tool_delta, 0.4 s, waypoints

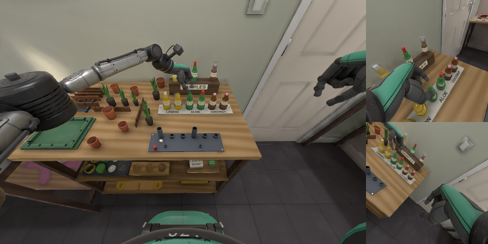R 370 192 259, 0 100 0, -18 0 98, 10, tips 15 29 125, 15 65 125, 6 43 74, -10 40 66, -21 39 59. L 31 329 511, 41 89 -22, -50 1 -87, 16, tips 15 -25 124, 15 -69 126, 6 -44 72, -10 -40 66, -21 -39 59. Base. Head 0 42. Camera 464, 0 75 66, 100 0 0

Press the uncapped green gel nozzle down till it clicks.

R500500500500500500499t500500500i500499500m500500500r499500500l500500500 L502500501499467500501t500500500i499500500m500500501r500500499l500500500 B500500500
